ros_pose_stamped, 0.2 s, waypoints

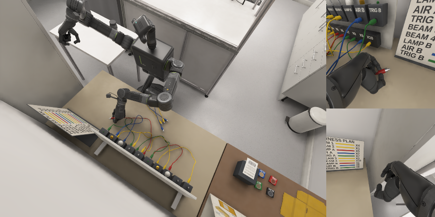R 425 -335 403, 16 23 -96, 82 -57 0, 13, tips 17 27 106, 17 66 108, 6 44 74, -10 40 66, -21 39 59. L 593 9 28, 38 -37 -85, -70 -72 -1, 1, tips 17 -34 106, 18 -57 108, 6 -43 65, -10 -41 58, -21 -39 53. Base. Camera 819 459 1105, -42 -15 -89, -51 86 9
right_pose: {position: {x: 0.4246, y: -0.3354, z: 0.4025}, orientation: {x: -0.877, y: -0.459, z: -0.124, w: 0.064}}
right_gripper: {position: 0.0127}
right_thumb: {thumb_x: 0.0174, thumb_y: 0.0272, thumb_z: 0.1061}
right_index: {index_x: 0.0173, index_y: 0.0663, index_z: 0.1079}
right_middle: {middle_x: 0.0062, middle_y: 0.0436, middle_z: 0.0743}
right_ring: {ring_x: -0.0103, ring_y: 0.0402, ring_z: 0.0658}
right_little: {little_x: -0.0214, little_y: 0.0391, little_z: 0.0594}
left_pose: {position: {x: 0.5926, y: 0.0089, z: 0.0283}, orientation: {x: 0.890, y: -0.362, z: 0.258, w: 0.102}}
left_gripper: {position: 0.0012}
left_thumb: {thumb_x: 0.0169, thumb_y: -0.0340, thumb_z: 0.1062}
left_index: {index_x: 0.0185, index_y: -0.0570, index_z: 0.1076}
left_middle: {middle_x: 0.0065, middle_y: -0.0433, middle_z: 0.0650}
left_ring: {ring_x: -0.0098, ring_y: -0.0408, ring_z: 0.0576}
left_little: {little_x: -0.0212, little_y: -0.0394, little_z: 0.0526}
base: {forward: 0.0000, left: 0.0000, turn_left: 0.000}

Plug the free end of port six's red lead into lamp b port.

right_pose: {position: {x: 0.4247, y: -0.3358, z: 0.4022}, orientation: {x: -0.879, y: -0.455, z: -0.124, w: 0.063}}
right_gripper: {position: 0.0125}
right_thumb: {thumb_x: 0.0175, thumb_y: 0.0268, thumb_z: 0.1059}
right_index: {index_x: 0.0170, index_y: 0.0668, index_z: 0.1080}
right_middle: {middle_x: 0.0062, middle_y: 0.0440, middle_z: 0.0738}
right_ring: {ring_x: -0.0104, ring_y: 0.0401, ring_z: 0.0657}
right_little: {little_x: -0.0211, little_y: 0.0391, little_z: 0.0594}
left_pose: {position: {x: 0.5927, y: 0.0087, z: 0.0322}, orientation: {x: 0.890, y: -0.362, z: 0.257, w: 0.102}}
left_gripper: {position: 0.0000}
left_thumb: {thumb_x: 0.0182, thumb_y: -0.0423, thumb_z: 0.1022}
left_index: {index_x: 0.0198, index_y: -0.0487, index_z: 0.1032}
left_middle: {middle_x: 0.0065, middle_y: -0.0443, middle_z: 0.0633}
left_ring: {ring_x: -0.0107, ring_y: -0.0434, ring_z: 0.0555}
left_little: {little_x: -0.0212, little_y: -0.0404, little_z: 0.0518}
base: {forward: 0.0001, left: 0.0000, turn_left: -0.001}
